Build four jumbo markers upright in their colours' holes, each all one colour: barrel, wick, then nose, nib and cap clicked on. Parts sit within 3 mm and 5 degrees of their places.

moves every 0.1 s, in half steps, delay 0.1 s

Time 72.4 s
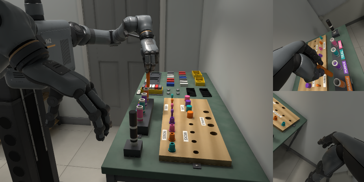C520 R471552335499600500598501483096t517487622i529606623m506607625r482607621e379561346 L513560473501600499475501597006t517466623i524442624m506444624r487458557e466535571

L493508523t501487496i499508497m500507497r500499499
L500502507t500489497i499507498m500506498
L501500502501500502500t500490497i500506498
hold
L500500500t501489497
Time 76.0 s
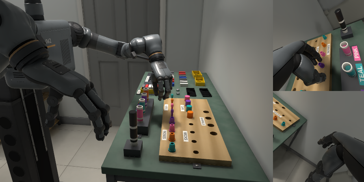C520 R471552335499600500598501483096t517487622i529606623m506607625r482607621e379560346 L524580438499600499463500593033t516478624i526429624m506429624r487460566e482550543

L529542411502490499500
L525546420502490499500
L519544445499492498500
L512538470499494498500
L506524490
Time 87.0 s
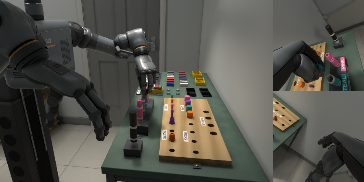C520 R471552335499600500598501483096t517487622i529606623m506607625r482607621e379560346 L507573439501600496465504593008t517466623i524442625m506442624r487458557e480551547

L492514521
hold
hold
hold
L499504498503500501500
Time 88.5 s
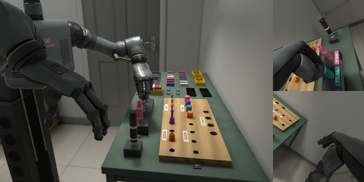C520 R470552335500600500598500483096t517487622i529606623m506607625r482607621e378560346 L505581442501600497465503594008t516468623i524443624m506443622r487458557e475554552

L501508506
L502500503
L499492503
hold
L498494501
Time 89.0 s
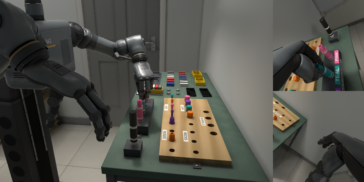C520 R471552335499600500598501483096t517487622i529606623m506607625r482607621e379561346 L506579443499600499465501594008t516468623i524443625m506443623r487458557e476553552

hold
hold
L500502500t503482494i499509497m500508497r500499500
L500504500t501494498i500503499m500503499r500499500
Lt500501500i500499500m500499500r500501500
L498496501t500501500i500499500r500501500
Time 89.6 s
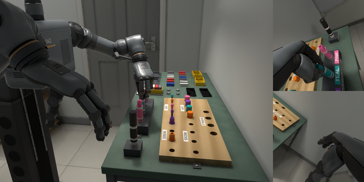C520 R471552335499600500598501483096t517487622i529606623m506607625r482607621e379560346 L505580443499600499465501594009t516468623i524443625m506443623r486457556e476553551

L500480500t500501500i500498500m500498500
L503464498t500502500i500498500m500497500
L518452492500498500500t500505500i501493500m500493500r500500502
L538450482500494500500t500509500i501487499m500488500r500501505
L566478471500492500500t501506500i501490500m500491501r500502506
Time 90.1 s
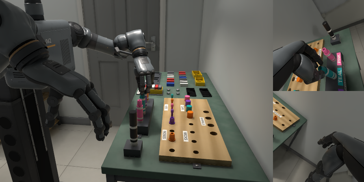C520 R471552335499600500598501483096t517487622i529606623m506607625r482607621e379560346 L507573442499600499464501593018t516472623i525438625m506438623r487458557e478550550

L586512461500492500500r500501506
L588544460500492500500r500500505
L578566464502492499500
L563580473502492499500r500500502
L546584480499492498500
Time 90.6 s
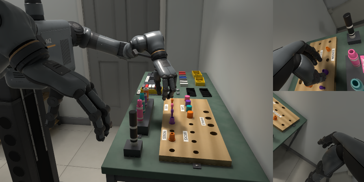C520 R471552335499600500598501482096t517487622i529606623m506607625r482607621e378560346 L529580432499600500457499590033t517478623i526428625m506429624r487460566e485551534

L526574489499494498500
L511556496501496497500
L502532499
hold
L500502500
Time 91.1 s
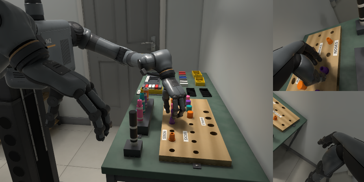C520 R471552335499600500598501483096t517487622i529606623m506607625r482607621e379560346 L535594429499600500453499588033t517478623i526428625m506429624r487460566e484555531

hold
L500504500t500498500i500504499m500502500
L500516500t500496500i499506499m500505500
L499528503498500501500i500505500
L499528503t500497500i500503500m500505500e497506502
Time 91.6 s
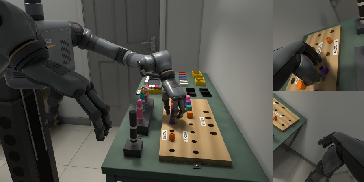C520 R471552335499600500598501483096t517487622i529606623m506607625r482607621e379560346 L535596429500600500453500588028t517476623i525432624m506431624r487460566e483556531

L500520500t500497500i500503500m500505500e499500503
Li500504500m500505500
L500504500t500497500m500505500
Lt500497500i500504500m500505500
Lt500497500i500504500m500505500
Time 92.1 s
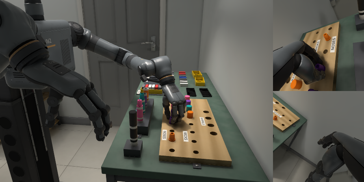C520 R471552335499600500598501483096t517487622i529606623m506607625r482607621e379560346 L535600429499600500453500588018t517472623i525437624m506439624r487460566e483557531

Lt500497500i500504500m500499500
L498498501t500496500i500499500
L498492501t500496499i500502499m500504498
L501482502t501488496i499508497m500510496r500500498
L500470500t502484495i499511497m500511496r500500497
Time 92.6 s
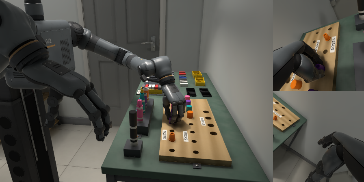C520 R471552335499600500598501483096t517487622i529606623m506607625r482607621e379560346 L534600429499600500453500588013t517469623i525438625m506440625r487460566e483557531

L497460502i499509497r500500497
L487444517500506500500t501484495i499509497r500500497
L474430534500512500500r500500497
L458430550498514501500t501482494i499510497m500509496r500500497
L445438565498516501500t501479492i499511496m500510495r500500497
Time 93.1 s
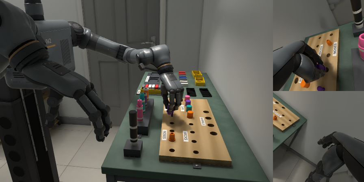C520 R471552335499600500598501483096t517487622i529606623m506607625r482607621e379560346 L532587433500600499457500590009t518468623i525441624m506443624r487460562e484552536

L438448573498516501500t502477491i499512495m500511494
L437456574498516501500r500499497
L435468575500516500500
L438480573500516500500t501478492
L453500555499512503500r500499499
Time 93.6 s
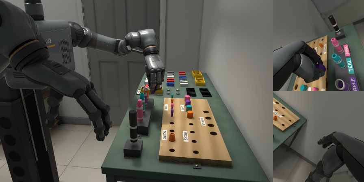C520 R471552335499600500598501483096t517487622i529606623m506607625r482607621e379560346 L516573452500600497471503596008t518467623i525441624m506443624r487459557e475547557

L471516533499508503500
L487516514
L498508504501502502500
hold
hold
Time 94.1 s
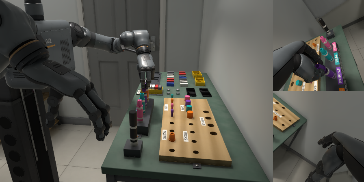C520 R471552335499600500598501483096t517487622i529606623m506607625r482607621e379560346 L508575460499600497477503597008t517467623i525441624m506443624r487458557e467545566

L498502501502500499500
L500508500503500498500
L499518498
L499524498
L500528500
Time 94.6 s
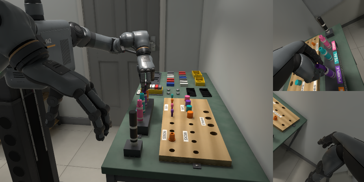C520 R471552335499600500598501483096t517487622i529606623m506607625r482607621e379560346 L508577460500600498478502597008t517467623i525441624m506443624r487458557e468546565

L501528502
L499528503
L499536503
L499536503
hold
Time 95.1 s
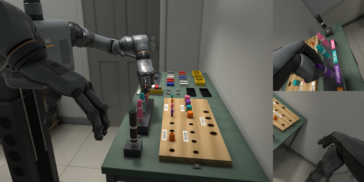C520 R470552335500600500598500483096t517487622i529606623m506607625r482607621e378560346 L508581460502600497478503597008t517467623i525442624m506444622r487458557e467548565

L500522507
L500508507
L500500504
L501492502
L498492501
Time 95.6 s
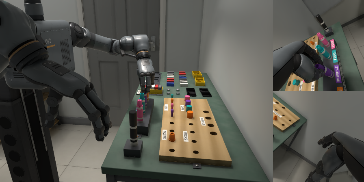C520 R471552335499600500598501483096t517487622i529606623m506607625r482607621e379561346 L508580460500600498478502597008t517468623i525442624m506444623r487458557e467547565

hold
hold
hold
L500502500t502482494i499509497m500508496
L500504500t501494498i500503499m500503499
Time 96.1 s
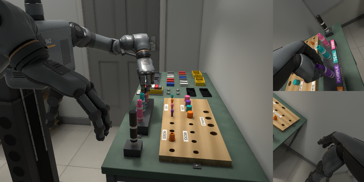C520 R471552335499600500598501483096t517487622i529606623m506607625r482607621e379560346 L508579460500600498478502597008t517468623i525442624m506444623r487458557e467547565

Lt500501500i500499500m500499500
L500496500t500501500i500499500
L500480500t500501500i500498500m500498500
L502464499t500502500i500498500m500497500
L505450488500496500500t500505500i501494500m500492500r500501502
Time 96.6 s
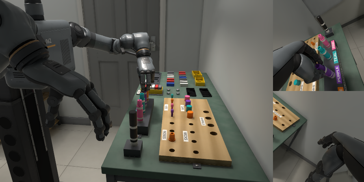C520 R471552335499600500598501483096t517487622i529606623m506607625r482607621e379560346 L508577460500600498478502597013t517470623i525439624m506442623r487458557e467546565

L510446469500494500500t500509500i501490500m500487501r500501505
L520462442502492499500t500506500r500502506
L529482418500490500500r500501506
L533502409500490500500r500500505
L533516409500490500500
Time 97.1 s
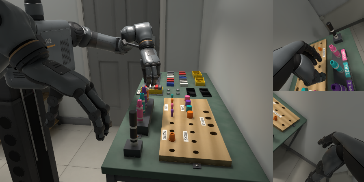C520 R471552335499600500598501483096t517487622i529606623m506607625r482607621e379560346 L514567446500600499471501596033t517478623i526429624m506429624r487460564e478545554

L531526410500490500500r500500502
L532534412500492500500
L531538415499492498500
L529542416499490498500
L529548416499490498500
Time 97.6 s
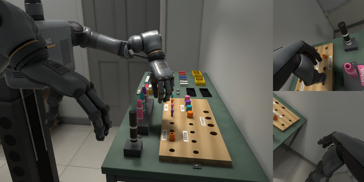C520 R471552335499600500598501482096t517487622i529606623m506607625r482607621e379560346 L522576421499600500463500593033t517478623i526429624m506428624r487460566e487548531

L528554421499490498500
L525556428499490498500
L524558438499490498500
L517550458
L507540477497496499500
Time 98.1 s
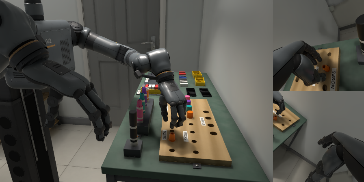C520 R471552335499600500598501483096t517487622i529606623m506607625r482607621e379560346 L529590402500600501455499589033t517478623i526429624m506428624r487460566e488551509

L503524494e498504492
L502508499500498500500
L501500502
hold
hold
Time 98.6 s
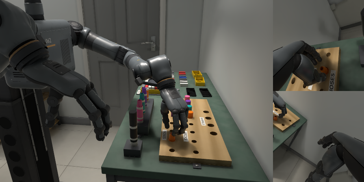C520 R471552335499600500598501483096t517487622i529606623m506607625r482607621e378560346 L530594400500600500453499588033t517478623i526429624m506428624r487460566e487551506

hold
L500516500t500496500i500503500m500505500
L500530500
L500530500t500496500m500505500
L500518500497500499500t500496500i500503500m500505500
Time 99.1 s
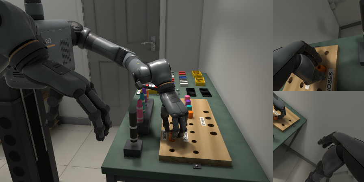C520 R471552335499600500598501483096t517487622i529606623m506607625r482607621e378560346 L530598400499600501453499588026t517475623i526431624m506433624r487460566e487553506

L500510500m500505500
Lt500497500i500503500m500505500
Lt500497500i500503500m500505500
L500500500t500496500m500505500
Lt500496500i500503501m500505500
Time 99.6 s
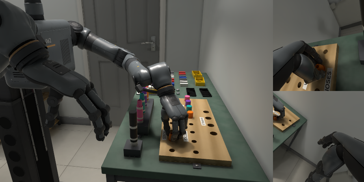C520 R471552335499600500598501483096t517487622i529606623m506607625r482607621e378560346 L530600400500600499453500588016t517470623i525435624m506440625r487460566e486554506

Lt500501500i500503500m500500499
L498492501i500504500m500499499
L498480501i500505500
L500468500
L500462504t500498500i500500499
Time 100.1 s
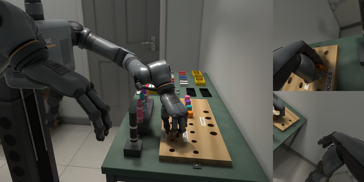C520 R471552335499600500598501483096t517487622i529606623m506607625r482607621e378560346 L529598400500600499453501588015t517471624i525440625m506440624r487460566e486554506

L495450524500504500500t501489497i500503498m500504498r500500499
L489442545500506500500t501484496i500506498m500507498r500500497
L484442567500508500500t501488496m500505498
L480448581500508500500t501488496i499508497m500506497r500500497
L478454589500508500500t501486495i499509496m500507496r500500497
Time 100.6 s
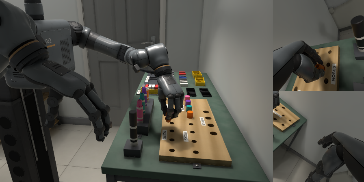C520 R471552335499600500598501483096t517487622i529606623m506607625r482607621e378560346 L527583411500600499457501590010t517467623i525440625m506442624r487460564e488550516

L477458592501508502500t501483494i499510496m500508496r500500497e491484588
L477462592501508502500t502480493i499510496m500509496r500500497
L477464592501510502500t502478492i499512496m500510495r500500497
L477468595499510503500
L478472596499508503500r500499498
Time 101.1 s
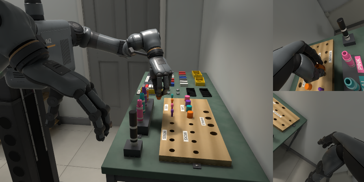C520 R471552335499600500598501483096t517487622i529606623m506607625r482607621e379560346 L521572436500600498465502593009t517466623i525441624m506442624r487460559e485547540

L477476599501508502500
L477480599501508502500
L476486597500508500500r500499499
L476494597500510500500
L477512592501510502500
